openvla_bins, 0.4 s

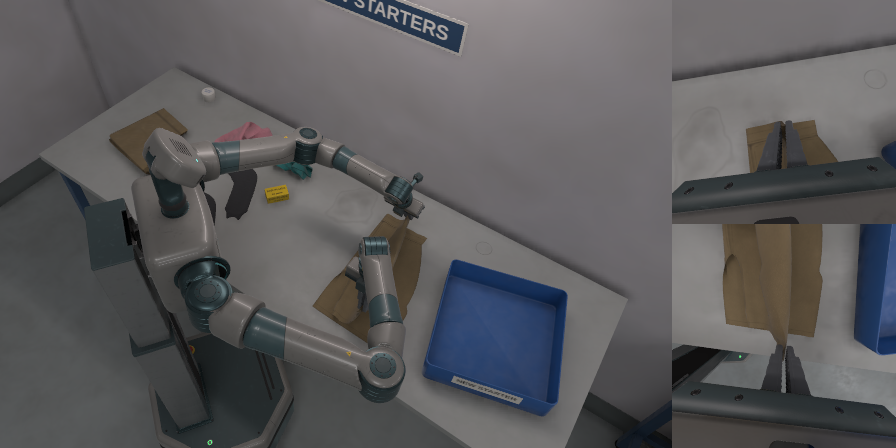R 82 242 1585, -7 67 74, 81 47 -35, 7. L 262 -33 1903, 26 28 93, 81 47 -36, 8. Base. Camera 1565, 2 -63 -78

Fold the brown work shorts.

90 80 113 128 128 128 15 107 103 121 128 128 128 9 128 128 128
